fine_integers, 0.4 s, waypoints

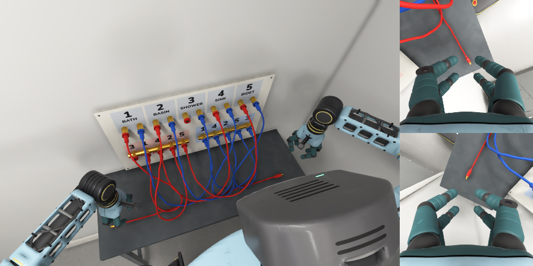R 370 -352 234, 0 1 -100, 87 49 0, 29, tips 19 -22 131, 19 23 131, -19 22 131, -19 -22 131. L 345 322 189, 0 0 -100, -87 49 0, 28, tips 19 22 131, 19 -22 131, -19 -23 131, -19 22 131. Base. Camera 53 144 970, 55 -18 -82, -29 -96 1
36982,-35209,23402,-15770,-27129,-94,2905,1886,-2248,13094,1857,2277,13056,-1857,2246,13094,-1857,-2229,13092,34518,32223,18942,15915,-27051,-26,2831,1854,2218,13123,1857,-2233,13092,-1857,-2253,13094,-1857,2234,13126,0,0,0

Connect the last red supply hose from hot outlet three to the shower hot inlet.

37467,-36273,6857,-21996,-22429,-26,2912,1890,-2236,13093,1857,2260,13049,-1857,2310,13048,-1857,-2157,13097,36680,37213,8202,22109,-22416,-97,2809,1855,2272,13149,1857,-2280,13143,-1857,-2218,13087,-1857,2223,13125,-19,2,-3
